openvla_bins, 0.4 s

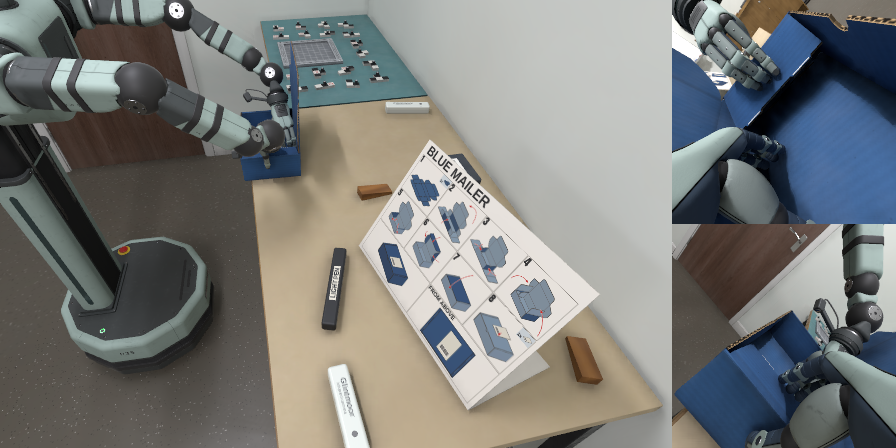R -195 -188 1127, -5 54 84, -20 -83 52, 55, tips 13 8 105, 17 77 107, 4 75 105, -10 75 102. L -167 -254 1258, 2 71 70, -36 -65 67, 81, tips 13 6 103, 17 -87 105, 4 -87 105, -11 -87 102. Base. Camera 1511, 1 -70 -71

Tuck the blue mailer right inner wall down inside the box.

128 135 131 95 133 124 150 128 129 128 128 126 128 128 126 128 129 126 128 128 128 128 128 128 128 208 128 128 128 128 128 128 128 128 128 128 128 128 128 128 128
